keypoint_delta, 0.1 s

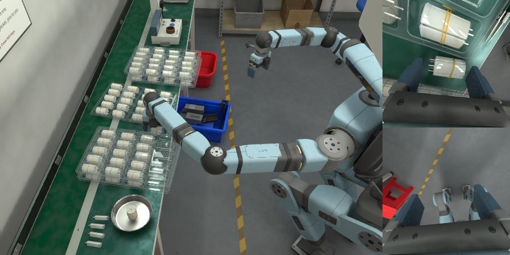R 321 985 1319, -1 100 0, 76 0 65, 94. L -177 1086 1018, 0 100 -2, 100 0 -8, 82. Camera 1119, -1 73 69, 100 1 0

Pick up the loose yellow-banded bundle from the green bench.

R504499504486496506480502512 L500493500461499504538499497
